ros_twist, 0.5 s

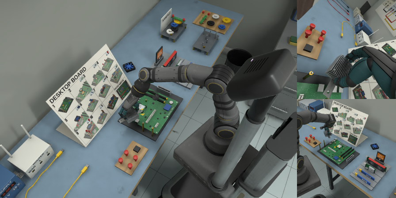R 406 242 132, 0 -1 -100, 17 99 -1, 50, tips 13 8 104, 20 71 106, 5 71 105. Base. Camera -167 651 1157, 45 -41 -79, -67 -74 0

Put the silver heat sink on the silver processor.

twist: {linear: {x: 0.075, y: -0.154, z: -0.095}, angular: {x: -0.01, y: 0.00, z: 0.67}}
gripper: {position: 0.036}
thumb: {thumb_x: 0.000, thumb_y: 0.000, thumb_z: 0.000}
index: {index_x: 0.000, index_y: 0.000, index_z: 0.000}
middle: {middle_x: 0.000, middle_y: 0.000, middle_z: 0.000}
cmd_vel: {linear: {x: 0.000, y: 0.000}, angular: {z: 0.000}}
